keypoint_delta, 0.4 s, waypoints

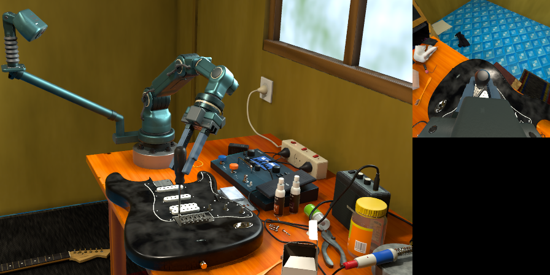R -43 463 1088, -38 77 -52, -81 0 59, 26. Camera 1359, 1 34 94, 100 -3 0

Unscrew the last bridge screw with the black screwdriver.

R495509504491501510531501477
